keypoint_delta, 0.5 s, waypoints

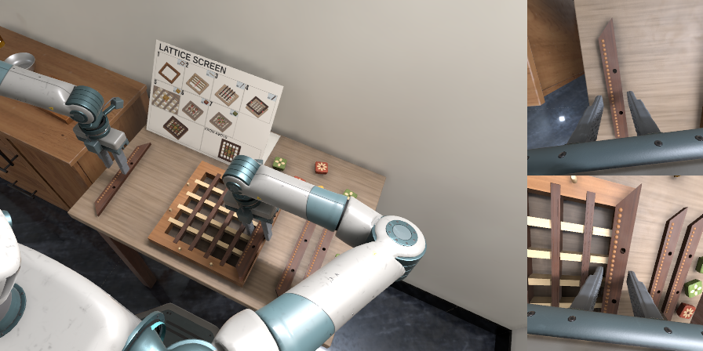R 37 894 388, 19 98 -9, 89 -21 -41, 45. L -392 882 586, 0 100 0, 93 0 -36, 45. Base. Camera 940, 5 84 54, 100 -5 0

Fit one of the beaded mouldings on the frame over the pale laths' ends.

R476503511545498480538474483 L500500500
